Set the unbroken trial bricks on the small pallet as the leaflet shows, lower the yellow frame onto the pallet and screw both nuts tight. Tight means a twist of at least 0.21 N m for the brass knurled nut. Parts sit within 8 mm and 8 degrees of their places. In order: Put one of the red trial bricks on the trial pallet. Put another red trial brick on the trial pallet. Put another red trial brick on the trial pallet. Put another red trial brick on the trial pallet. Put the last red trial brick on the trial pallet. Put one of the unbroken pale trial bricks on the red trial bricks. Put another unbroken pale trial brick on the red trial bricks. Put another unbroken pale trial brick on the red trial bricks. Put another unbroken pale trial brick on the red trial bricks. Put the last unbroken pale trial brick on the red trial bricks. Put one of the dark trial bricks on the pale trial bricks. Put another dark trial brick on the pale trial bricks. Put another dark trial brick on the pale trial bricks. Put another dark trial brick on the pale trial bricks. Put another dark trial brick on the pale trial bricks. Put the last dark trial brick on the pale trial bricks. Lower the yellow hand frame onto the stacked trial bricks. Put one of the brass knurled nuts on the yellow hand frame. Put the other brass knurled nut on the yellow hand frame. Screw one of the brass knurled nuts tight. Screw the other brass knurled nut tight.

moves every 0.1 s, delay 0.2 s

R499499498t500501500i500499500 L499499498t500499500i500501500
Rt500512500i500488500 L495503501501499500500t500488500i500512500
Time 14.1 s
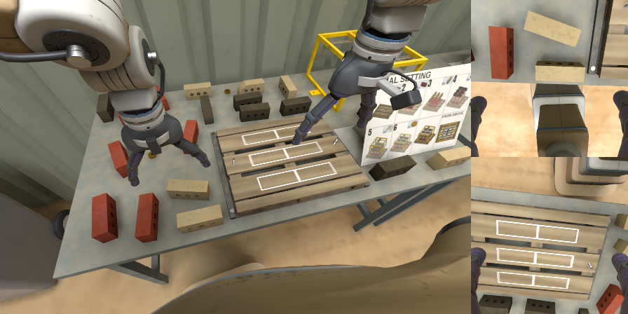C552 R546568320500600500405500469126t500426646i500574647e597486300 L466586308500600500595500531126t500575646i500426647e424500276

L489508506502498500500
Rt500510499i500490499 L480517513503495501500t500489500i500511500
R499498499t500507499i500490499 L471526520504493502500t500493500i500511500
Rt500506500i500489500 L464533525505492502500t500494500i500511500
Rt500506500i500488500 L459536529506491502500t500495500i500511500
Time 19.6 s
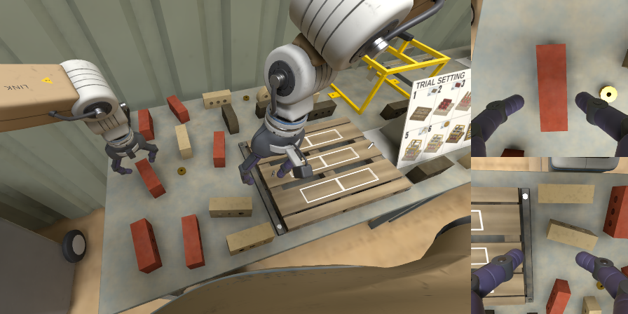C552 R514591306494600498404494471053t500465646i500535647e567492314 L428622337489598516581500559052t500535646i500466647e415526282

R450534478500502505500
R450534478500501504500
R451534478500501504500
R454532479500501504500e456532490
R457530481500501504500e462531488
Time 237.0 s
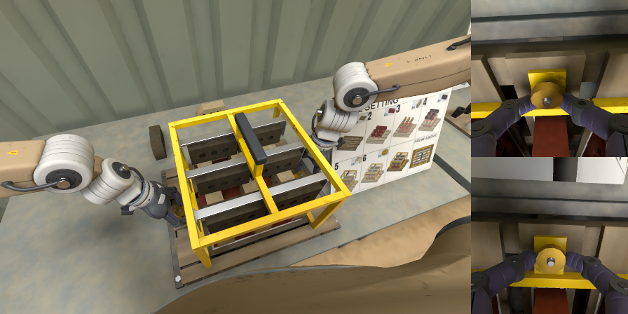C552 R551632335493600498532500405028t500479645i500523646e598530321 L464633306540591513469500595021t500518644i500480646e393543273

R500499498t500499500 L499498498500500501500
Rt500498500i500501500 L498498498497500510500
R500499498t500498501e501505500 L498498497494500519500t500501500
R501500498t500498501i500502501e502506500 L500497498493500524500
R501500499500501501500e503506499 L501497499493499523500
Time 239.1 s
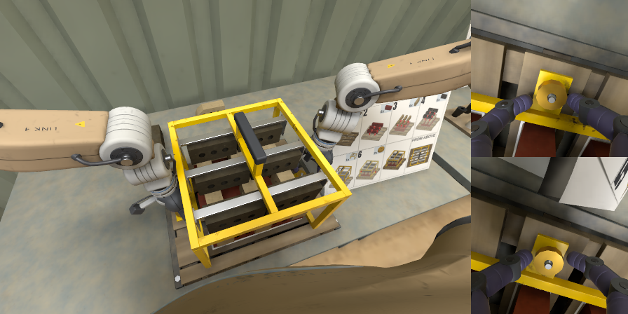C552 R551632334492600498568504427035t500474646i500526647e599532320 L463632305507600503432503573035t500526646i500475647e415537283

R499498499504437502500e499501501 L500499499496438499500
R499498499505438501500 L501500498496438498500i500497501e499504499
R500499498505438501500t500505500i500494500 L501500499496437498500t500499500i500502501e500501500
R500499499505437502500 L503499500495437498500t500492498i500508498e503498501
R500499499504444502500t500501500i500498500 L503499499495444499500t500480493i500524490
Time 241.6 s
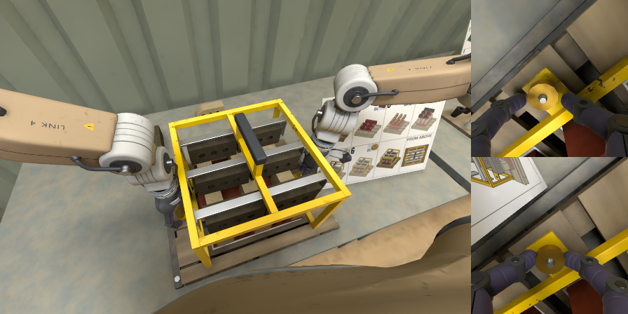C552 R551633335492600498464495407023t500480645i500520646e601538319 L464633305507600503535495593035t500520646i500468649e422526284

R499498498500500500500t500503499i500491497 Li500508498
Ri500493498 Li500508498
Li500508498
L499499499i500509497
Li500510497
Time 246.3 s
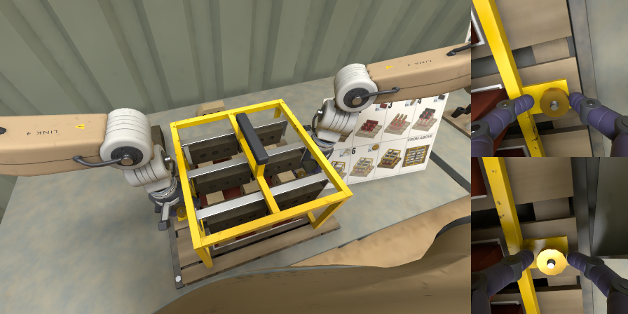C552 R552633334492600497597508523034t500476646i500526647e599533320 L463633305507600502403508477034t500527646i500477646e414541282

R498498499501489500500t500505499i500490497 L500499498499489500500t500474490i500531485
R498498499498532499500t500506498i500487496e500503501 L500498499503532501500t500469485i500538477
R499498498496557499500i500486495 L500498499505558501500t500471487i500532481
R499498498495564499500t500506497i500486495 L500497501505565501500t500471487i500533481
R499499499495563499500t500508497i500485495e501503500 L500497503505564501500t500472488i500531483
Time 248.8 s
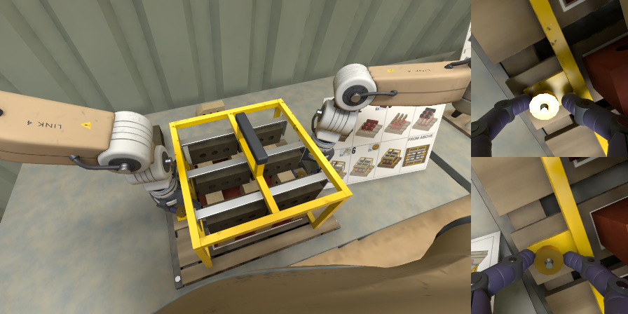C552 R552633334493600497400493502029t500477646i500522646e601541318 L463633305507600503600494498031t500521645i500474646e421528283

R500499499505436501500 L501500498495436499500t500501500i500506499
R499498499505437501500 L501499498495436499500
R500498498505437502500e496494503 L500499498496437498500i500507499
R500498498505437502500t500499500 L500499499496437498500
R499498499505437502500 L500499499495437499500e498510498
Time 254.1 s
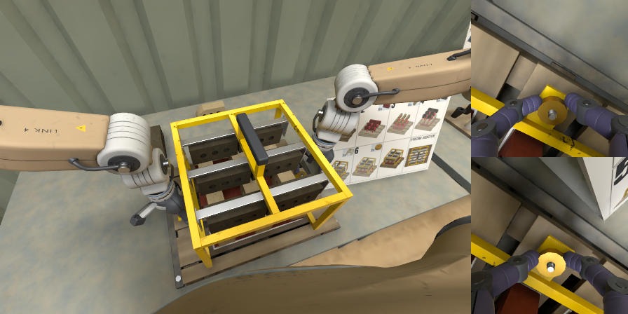C552 R553633336493600499570504429022t500482645i500520646e601536320 L461634302505600500428503569020t500523646i500486644e417534283

R495499496495562500500t500509497i500484495 L521495508506566496500t500502502i500487505
R503499499500500500500t500509497i500485495 L503498499500500500500t500507503i500478508
R503499500 L505498497500486500500t500512505i500482507
Li500493502
Ri500486495 Lt500501500i500494502
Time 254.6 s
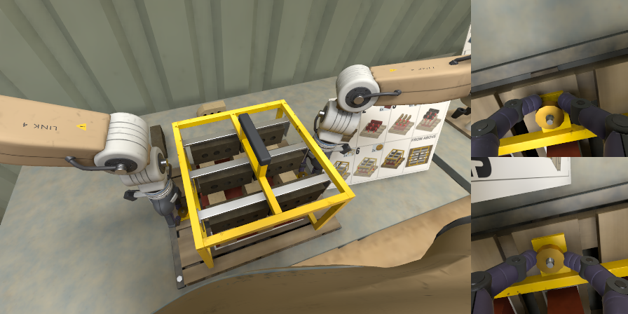C552 R553633335493600498519500402023t500481645i500520646e603538319 L458634304503600501477500597018t500519646i500484645e420528283

L498501499500501500500t500499499i500494502
Rt500509497 Li500492502
Rt500504499i500493498 Lt500507500i500484502
R504499500t500499500i500501500 L498500498t500507500i500482502
R504498500t500498500i500502500 Li500482502
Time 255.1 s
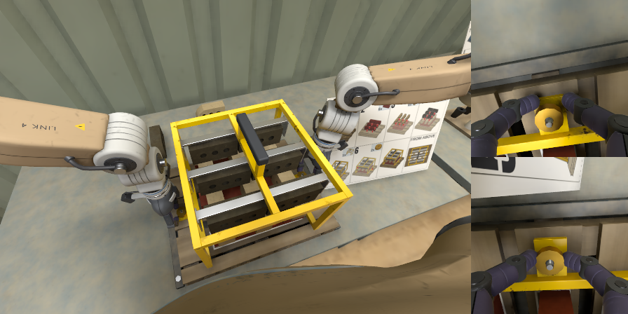C552 R553633335493600498522500403023t500481646i500520646e602538319 L458634304503600501482499598023t500521646i500482645e419529283

Rt500496500i500504500 Li500493501
Rt500493500i500506500 Li500504500
Li500507499
Ri500503500
hold
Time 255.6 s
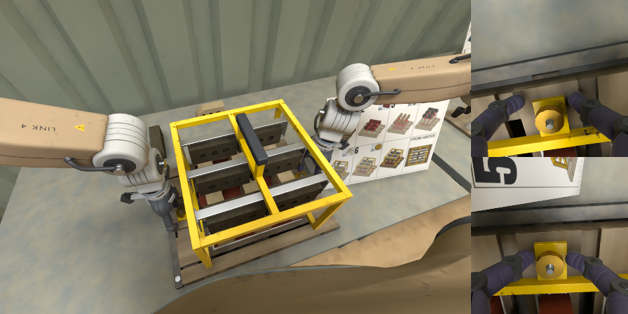C552 R553633335494600498522500402034t500474646i500525646e601538319 L457634304502600501483499598043t500528646i500468648e418529283

R499499498
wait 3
R498498498500500501500 L505498500500500498500
R496499498i500499500 L511497501501500497500t500499500i500501500
R495499498500500501500t500505499i500492498 L515497502501500496500t500494499i500507499
R495499498t500500501i500499500 L514497502501500496500t500499500i500501500
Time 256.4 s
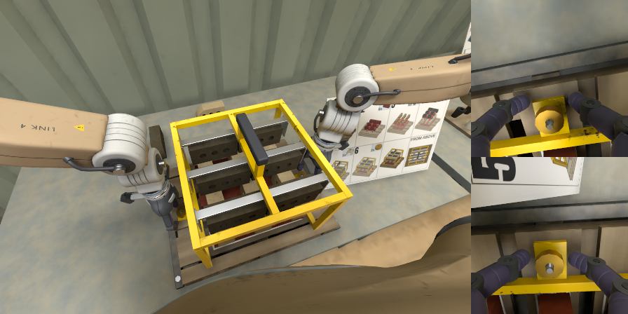C552 R553633335493600498522500402038t500472646i500527646e602538319 L458634304503600501483499598039t500528646i500472647e418529283

Rt500507499i500490498 L509498500t500493498i500509498
R498498498t500499500i500503501 L503498499t500502500i500499500
Rt500499500i500503501
Ri500505501 Li500496501
Li500498501
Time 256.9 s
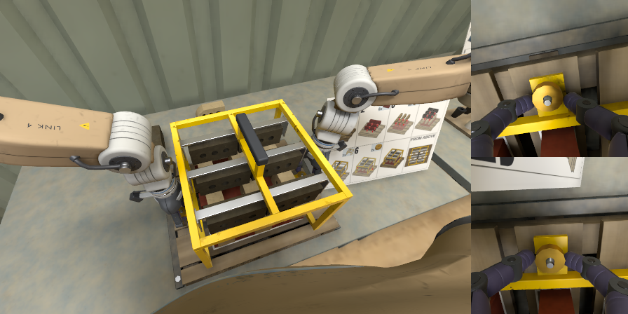C552 R552633334493600498522500402028t500477645i500521646e601538319 L463633305508600502483499598028t500523645i500478646e419530283

Ri500501500
R499499498500488501500 L500499498499488500500
R499499498502468501500 L500499498498467499500e498505500
R500498499504452501500e497494502 L499499499497451499500
R500498499504446501500 L499498499496445499500
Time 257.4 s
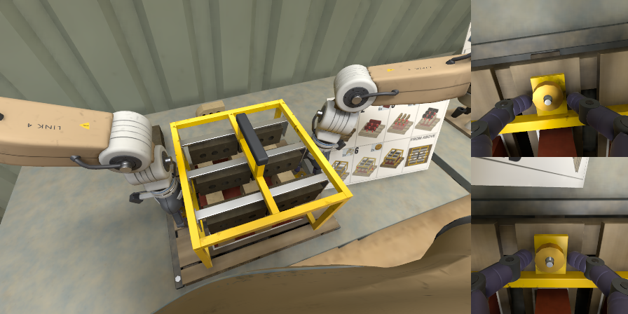C552 R551633334492600497533500406035t500474646i500526646e601538319 L464633305508600502472500596035t500526646i500474647e419530283

R499498499504445501500 L499498499496444498500
R499499498504446501500 L499499498496444498500
R499498500504445502500 L499500498496444499500
R499498499504445502500i500497500e496492503 L500499498496444499500
R500498498504444502500t500501500i500497499 L501499499496443498500t500499500
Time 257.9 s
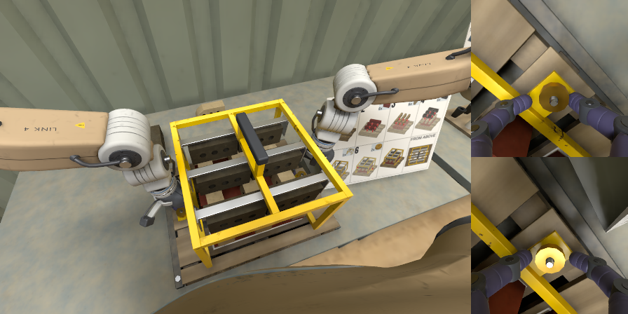C552 R552633334493600497595506471038t500474646i500528647e600536320 L463633305508600503405506531035t500527646i500475647e416536283

R499499498505445502500t500498501i500499500 L501500499496444498500
R499499498504445501500t500504501i500495500 L501500499496444498500t500497499i500504499e500512499
R500499499504446501500 L502499499496445499500t500486496i500518494
R500499499502470501500i500495500 L501499499498469499500t500475491i500532485e502498501
R499498499499514500500t500506498i500489497 L501499498501513500500t500468485i500538477
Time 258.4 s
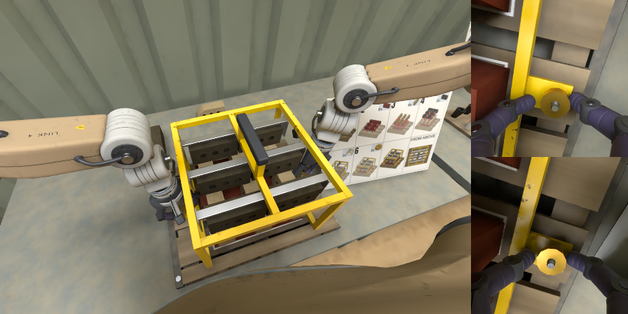C552 R552633334493600497578507563031t500478646i500525647e599533320 L463633305507600503422507438032t500527646i500479646e414543282

R499498498497549499500t500514494i500476491 L501498499504549501500i500533480
R499498498496561498500t500519491i500469486 L501498499505561501500t500469486i500534480
R499498499496563498500t500514494i500477491e499504501 L501498500505564501500t500470487
R499498499495563499500t500514495 L501498501505564501500t500471487
R499498499496563499500t500515494i500477491 L501497502505565501500i500533481
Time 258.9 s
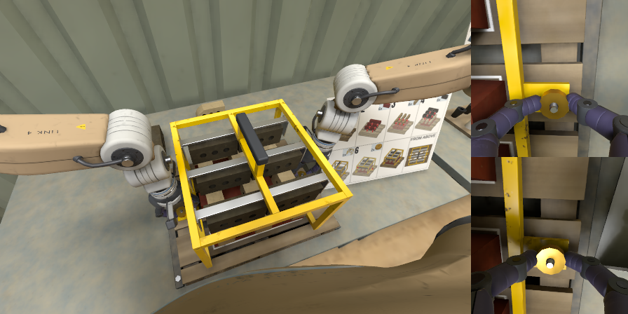C552 R552633334493600497598508520023t500481645i500521646e599534320 L463633305507600502403507478021t500524645i500486644e415539283

R499498498495564499500t500516494i500476491 L502498502506566501500
R499498498495562499500 L503497505506564500500e508483502
R499498498495563499500t500515494i500477491e500503500 L503497504506565500500t500473489i500532483e510482501
R499498498495563498500t500514495i500478492 L504497504506565500500t500475489i500532483e511483501
R499498498495563498500t500513495i500479492 L504497503506565500500t500477490i500532483e512483501
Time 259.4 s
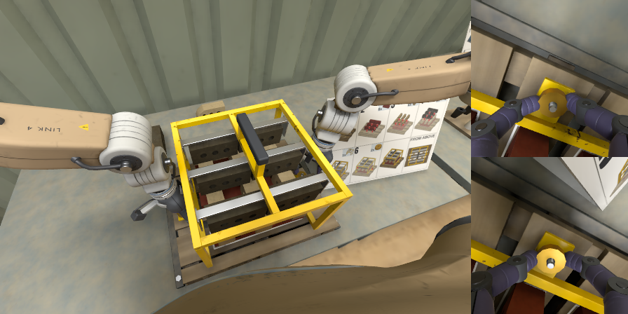C552 R552633335492600498561503421023t500482645i500521646e601537320 L463634304507600501437503578021t500522645i500485644e418533284

R499498497495564498500t500512496i500480493 L504498503506566500500t500480492i500530485e511487500
R499498497496562499500t500511496i500482493 L504498502506564500500t500481493i500529486e504496500
R499498497495564499500t500510496i500484494 L504498502506566501500t500484494i500529486e501501500
R500498497495563498500t500510497i500486495 L504497502506564501500t500485494i500529487e504502501
R504498495494564498500t500509497i500490496 L505498501506565501500t500487495i500528488e503502501
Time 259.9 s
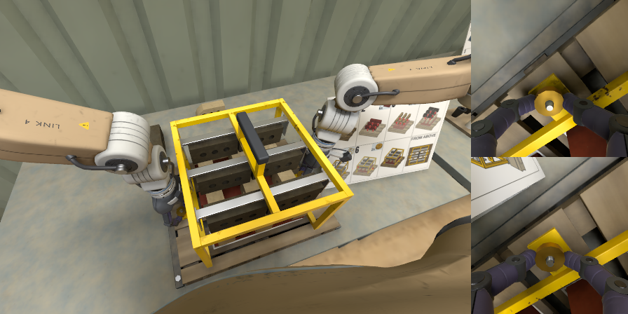C552 R551633335492600499457495410024t500479646i500519646e602539319 L462633304507600501542496591021t500519645i500481645e422526283

R507499492493563498500t500501500i500505502 L505498501506564500500t500488495i500527488e500500500
R507499491494564498500t500492500i500516503 L505497501506565500500t500494498i500515495e501500500
R504500490493564498500t500492500i500517503 L505498501506565500500t500501500i500501500e500500500
R500498496497538499500t500495499i500513501 L504498502504540499500t500503500i500499500e500501500
R500500500500491500500t500499500i500503500 L503500501500492498500t500505500i500500499e494508500
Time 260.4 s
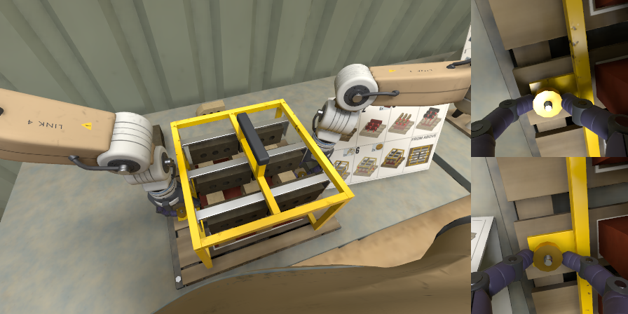C552 R552633334493600498400493499031t500475646i500522646e602542318 L463633304506600502600494503023t500518644i500478646e423526283

R499499501503453501500t500501500 L501500501497454498500i500502499
R499499499504438501500 L500500499496439498500t500502500
R499499497505435501500t500501500 L501499498495436498500i500504499
R499499497505436502500e497494502 L502499498495437498500t500502501
R500499498505436502500i500503501 L502499498495436498500i500505499
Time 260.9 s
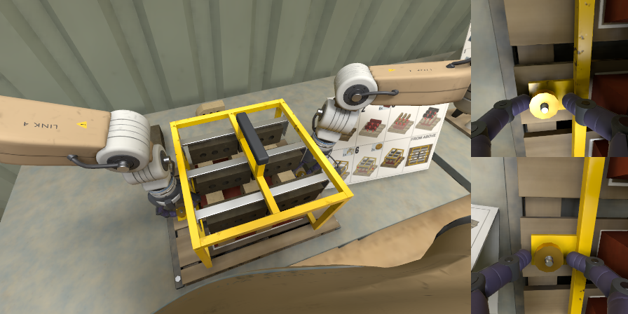C552 R552633334493600498409492459035t500473646i500525646e602541318 L463633305508600503591492541031t500522644i500474646e419529283

R499498499505436502500 L501499499495435499500i500506499
R500499499505437501500i500499500 L500500499495436499500i500507499
R500498499505438501500 L500499499496438499500
R499498499505436501500e496493503 L499499499496437499500i500505499e499509499
R499498498505437502500 L499499498495437498500
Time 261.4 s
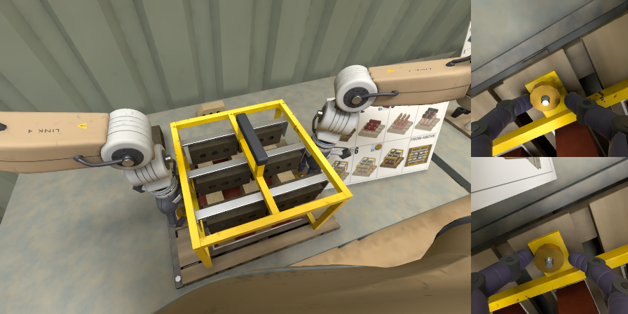C552 R552633334492600497497497400037t500474646i500527647e601539319 L464633305508600502502498600029t500523645i500477646e415538283

R499498499505437502500 L499499498495437498500i500502499
R500499499505436501500 L499499498495436499500i500498501e499513498
R500498499505437501500 L499499498495437499500t500501500i500496501e502506500
R499498499505437502500 L500499498495437498500i500496501e502499501
R499499499505437502500i500497499e496492503 L500499498496437498500e502498501
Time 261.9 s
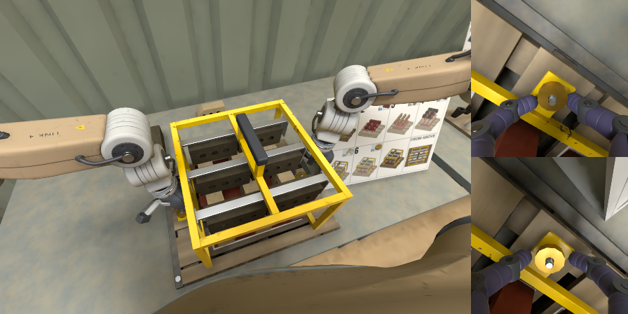C552 R552634334493600497589505454038t500474646i500528647e600537319 L463633305507600502411505546028t500525646i500480645e414544282

R499498498505436502500i500498500 L500499497495436498500i500498500e502499501
R499498498505437501500t500504501i500495500 L501499497495437498500i500502500e503500501
R499499498505437501500 L502499498495437498500t500487497i500516495e503500501
R500499499503451501500i500495500 L502499498497451499500t500476491i500532486
R499498499502473501500t500502499i500494498 L501499499498473499500t500468485i500538477
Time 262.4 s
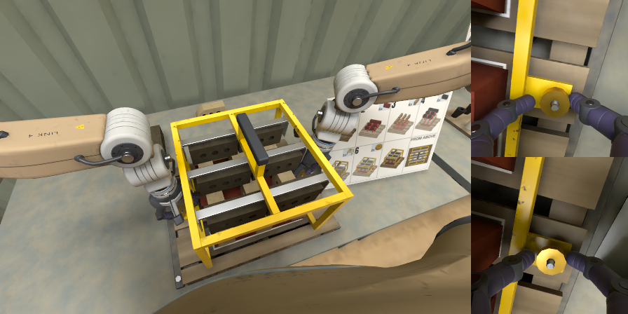C552 R552633334493600498580507559030t500478646i500524647e599533320 L463633305507600502420507441031t500527646i500479645e414544282

Rt500509496i500483494 Lt500471487i500531482
R499499498500499500500t500516493i500473489 Lt500470487i500532482
Rt500521491i500466485 Li500532483
Rt500525488i500460480
Rt500526487i500458478 Lt500471487
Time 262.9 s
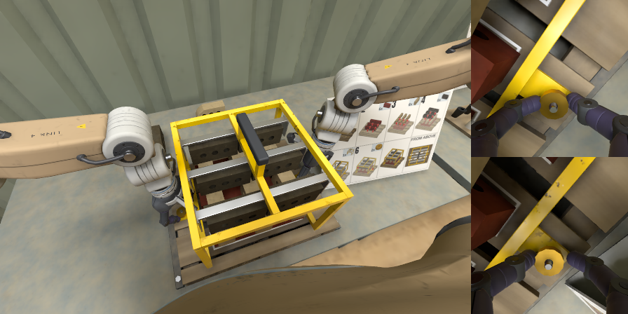C552 R552633335493600498555506583030t500479646i500526647e598531320 L463633305506600502445505417022t500525646i500486644e415544282

Rt500525488
Lt500472488i500530484
Rt500525488
Ri500457478
hold
Li500529485
hold
Ri500458478 Lt500473489
hold
hold
Li500528485
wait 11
R500498498499504501500 L502498499501504499500
R500498498497524500500 L502498499503524499500e500492501
R500498498496547500500 L502498499504548500500
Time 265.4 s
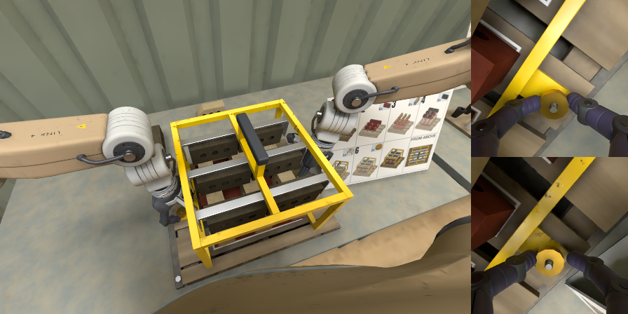C552 R552633334493600498556505583029t500480645i500526647e598531321 L463633305506600502445505417022t500525646i500486644e415544282

R501498496494560499500 L502499499505561501500
R501498497495565499500t500521489i500464481 L502499500506565501500
R501498497494564499500t500516493i500474488 L501498501506565500500t500475490i500526487e505484503
R500497496495563499500t500511496i500480493 L501498501505565500500
R499498495495565499500t500512495i500479492e500503500 L502498502506566500500
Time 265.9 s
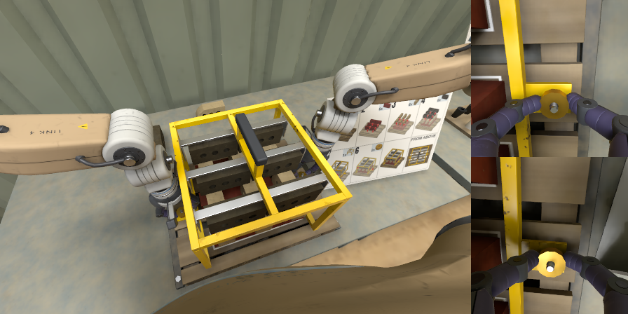C552 R551633335493600498598508521022t500482645i500520645e599534320 L463633304506600502403506478021t500524645i500486644e416539282

R499498495495563499500t500514494i500478491 L502498503506564500500
R498498496494563499500 L504498506506565499500t500476491
R497498497494565499500 L509497509506567498500i500525488
R498498498495564499500 L515496510507567497500t500482493i500520491e514483501
R500499499496563500500i500480493e501504499 L521495509506567497500t500503502i500486505e515484501
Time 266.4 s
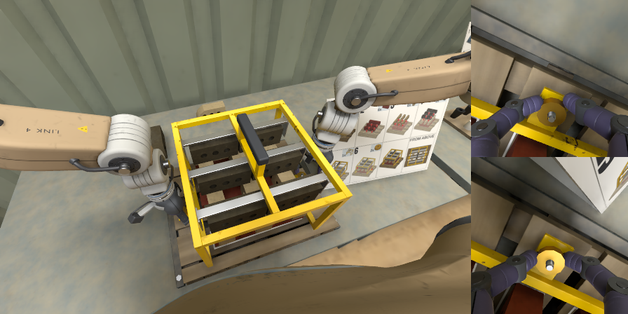C552 R553634336493600498562503422023t500481645i500521646e601538320 L460635303504600500436503577016t500521645i500488643e418532284

R501499499496562500500 L526494504505567497500t500509504i500477509e511491501
R504500499501485501500 L505498498500495500500t500513505i500482507e498501500
R504500498 Lt500506502i500497501e491504499
hold
Lt500498500i500498502
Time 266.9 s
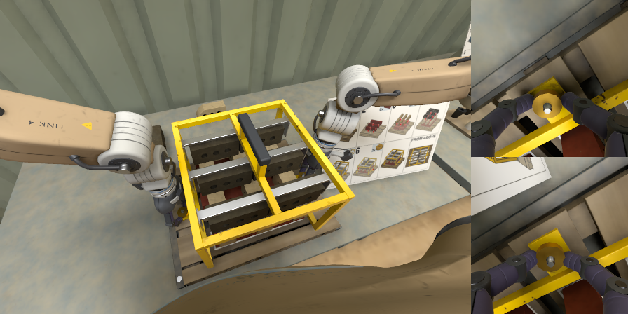C552 R552633334492600498490497401022t500481645i500520646e602539318 L461634305505600501509498600026t500521647i500479646e422526283

L497501499t500497499
Rt500510496i500487495 Lt500505499i500489502
R502498498t500502499i500497499 Li500487502
Rt500498500i500501500 L498500498i500486502
R502498499t500497500i500504500 Li500486502
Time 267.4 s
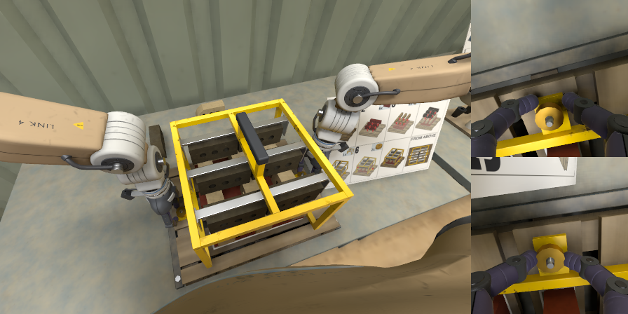C552 R552633335492600498514499401022t500481645i500520646e601538319 L458633304503600501490499599025t500522646i500481646e420526283

Rt500495500i500505500 Li500498500
Rt500494500i500506500 Li500503499
Rt500495501 Li500505499
hold
hold
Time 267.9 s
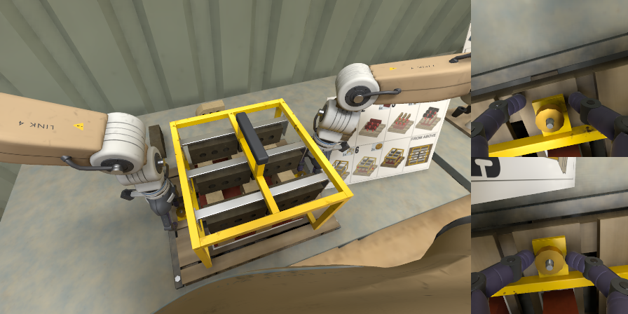C552 R552633334493600498514499401034t500475645i500525646e601538319 L457633304503600501490499600042t500528646i500469647e419526283

hold
Li500501500
L501498499
R499499498 L507498499501500499500
R498499498t500501500i500499500 L513497500501500497500t500498500i500502500
R497499498t500507498i500490498 L516497500501500496500t500493498i500509498
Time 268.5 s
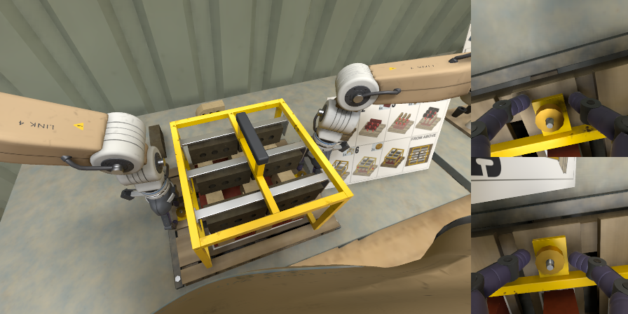C552 R552633334493600498514499401039t500472646i500527646e601538319 L458633304503600501491499600039t500528646i500472647e420526283

Rt500501500i500499500 L513497500t500498499i500502499
R498498498t500509498i500487497 L508498499t500501500i500499500
Rt500498501i500503501 L502499498500500499500i500497501
L500499498
Rt500495501i500506502
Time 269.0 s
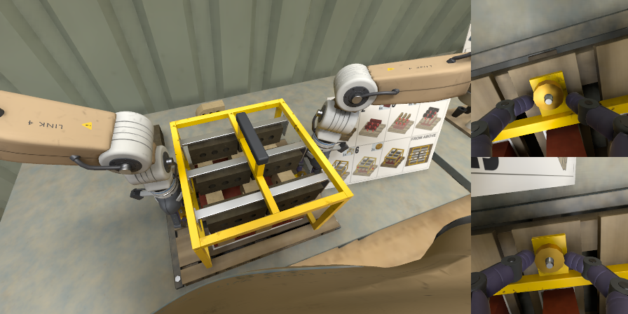C552 R552633334493600498514499401026t500478645i500520645e601538319 L464633305507600502491498600033t500525645i500475646e422527283

hold
R500499499500499500500t500499500 L499499499500499500500
R500499499501484500500 L499499499499484500500
R500499498503463501500 L499498499498462499500
R499498498504448501500 L499498499496447499500
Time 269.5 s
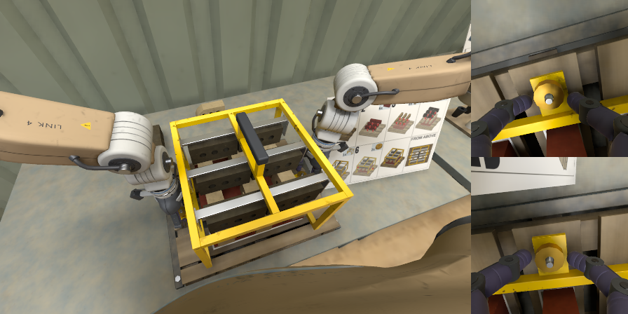C552 R552633334493600498516499401036t500473646i500526647e601538319 L464633305507600502488499599035t500526646i500474646e421527283

R499498498504443501500 L499499499496442499500
R499498499504443501500 L500499498496442498500e494513500
R500498499504443502500 L500499498496442498500
R499498499505444502500i500498499 L500499498496443498500
R499499499505443502500 L500499498496442499500t500498500
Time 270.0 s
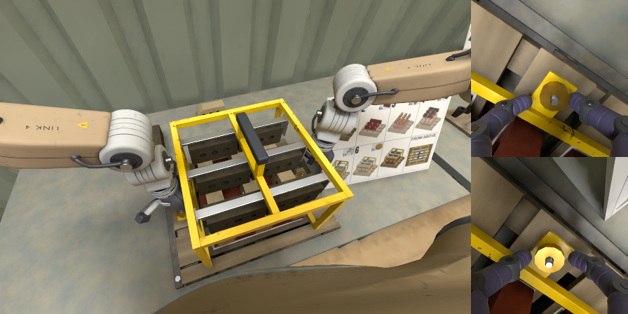C552 R552633334493600497588505452038t500473646i500528647e600537320 L464633305508600503414505550036t500527646i500474646e417533283

R499499499504444501500e496494502 L501500499495443499500e498513498
R499499498504443501500t500500501i500498500 L501500498495442498500t500499500i500500501
R500499498504443501500t500503501i500496500 L502499499496441498500t500495498i500504499
R500499498504445502500t500503501i500496500 L501499500496444499500t500484495i500519493
R500498499502477501500i500495500 L501499499498476500500t500473489i500533483
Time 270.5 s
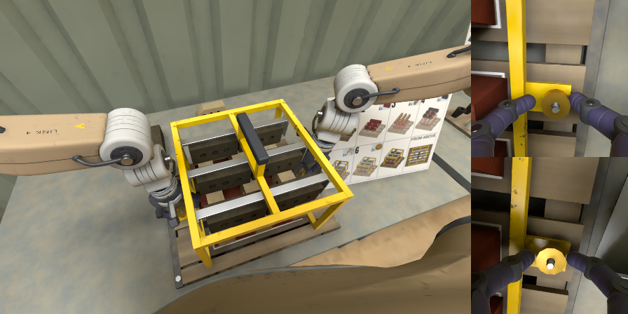C552 R552633334493600498587507549031t500477645i500525646e600534320 L464633305508600502413508452033t500528646i500478646e415540283

R498498499499522500500t500504499i500491498e498500501 L501499499502522501500t500469486i500536478e503492501
R498498499496553499500t500513495i500477492 L501498500505553501500t500472487i500531481
R499498499495563498500t500521490i500467484 L500498501506564501500t500470487i500532482
R499498499495564498500t500516493i500473488 L501498502505565501500t500471487
R499498499495564498500t500511496i500481493 L502497504505565501500e509481502
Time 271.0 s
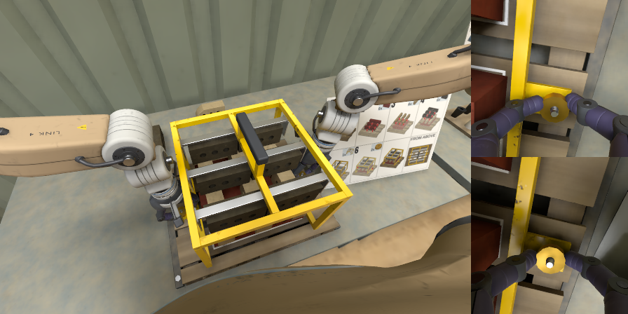C552 R552633335492600498592508538024t500481645i500522646e600534320 L464633304507600502408507460020t500523645i500487643e415541283

R499498499496564499500t500509497i500483494 L503497504506566500500t500472488i500531483
R499498497495564499500t500512495i500478491 L504497505506566500500
R497499494495563500500t500514494i500473489 L506497507507565499500t500472489i500529484
R494499493494564501500t500517492i500467485e500505500 L509497510507566497500t500475490i500526486
R498498499500492500500i500468486e498499501 L500499499500498500500t500480492i500520489
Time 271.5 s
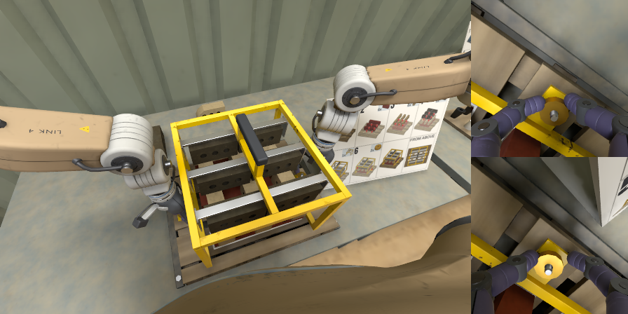C552 R554634337495600499575503434027t500482645i500525647e600538320 L461634302504600500423503564015t500522645i500490643e417534284

R494497500502478501500t500514494i500470486 L505498497499478499500t500481492i500517491
Rt500509496i500480491 Lt500484493i500512494
Rt500508497i500488495 L504498500i500513494
Lt500486494i500515493
Lt500485494
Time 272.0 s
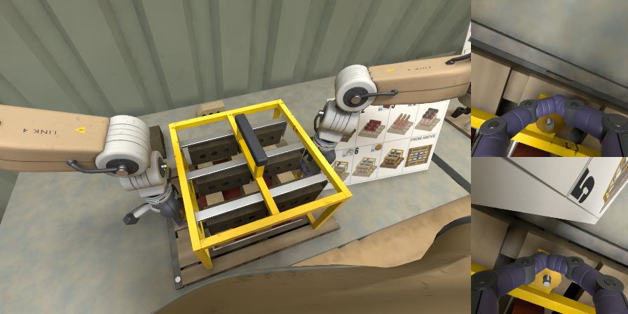C552 R556634337497600500565502424000t500492641i500503640e601538319 L458634301502600499431502572000t500509642i500502639e417533283

Rt500503498i500496498 L504497500t500492496i500507496
R495496496t500491502i500511504 Lt500506501i500488503
Rt500482504i500523506 Lt500517503i500473506
Rt500482504i500525506 Lt500519504i500469507
Rt500485503i500523504 Lt500515502i500469506
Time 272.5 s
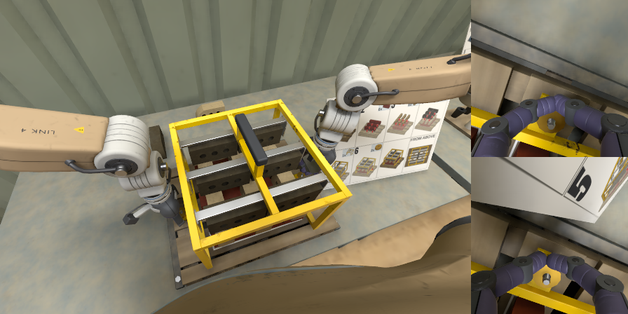C552 R555634337496600500565502424002t500487643i500506642e601538319 L459634301502600499431502572000t500511643i500500640e416532283

Rt500495501i500511502 L500498500t500505501i500485502
Ri500502500 Lt500501500i500497500
Rt500502500i500498500 Li500503500
R497498497499501501500 L501499501501501499500
R495498494499503502500 L504498503502501498500
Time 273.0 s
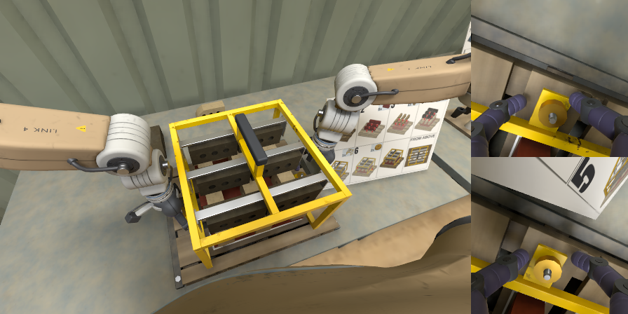C552 R555633336496600500566502425042t500471647i500530647e601538319 L460634301503600500432502573043t500528646i500469647e417532283

R493498493498504502500i500499500 L506498505502500497500
R493498493498504502500 L507498505502500497500
R493498495499504502500 L505498504502500497500
R495498495499503502500 L503498502
L501498500
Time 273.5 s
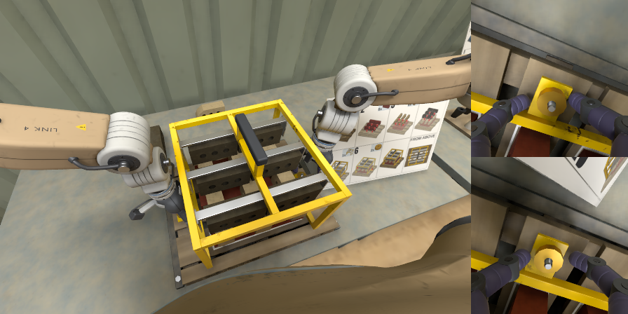C552 R552633334493600497561502421039t500472647i500528647e601539319 L463634304507600502432503574040t500528646i500472647e417533283

L501499499
L500499499
hold
Rt500501500i500499500 Lt500499500i500502500
R501499500501501499500 L497499498500499500500
R502500501 L495499497499495500500
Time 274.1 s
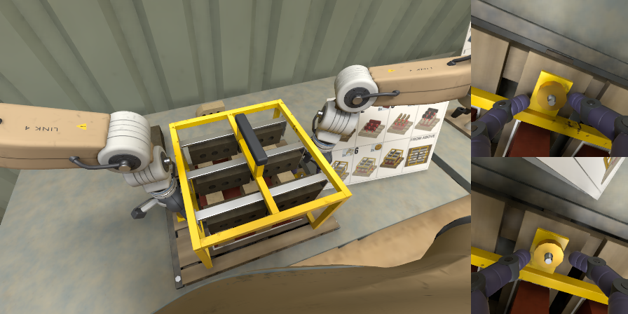C552 R551633333491600497560503420039t500472647i500528647e601539319 L463633305508600503432503574040t500528646i500472647e417533283

R502500501501501499500 L495499497498476499500
L497499498496453499500
L499499498496441498500
L500499498496438498500e497512499
L500499499495437499500
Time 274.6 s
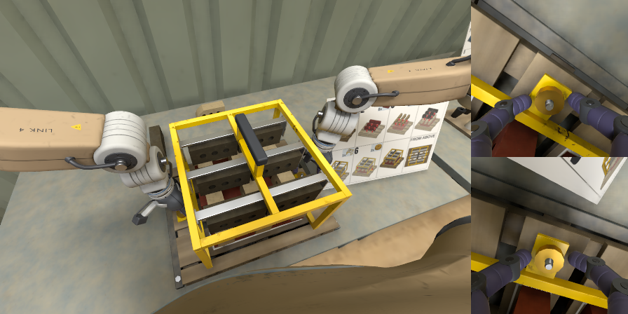C552 R552634334492600498559503419037t500473647i500527647e601539319 L462633305508600503412506547037t500527646i500474647e415535283

L500499499495437499500
L500499499495436498500
L499499499496439498500i500498500
L499499499497460499500
L499499498499482500500i500499500
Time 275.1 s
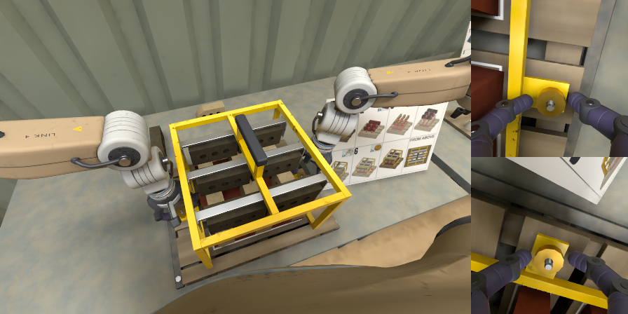C552 R552634334492600498559503419037t500473647i500527647e601539319 L462634305508600503419508442036t500527646i500475647e413543282

hold
hold
Rt500506500i500495500 Lt500495500i500505500
Ri500494500
R500497498t500505500i500494500 Lt500494500i500505500
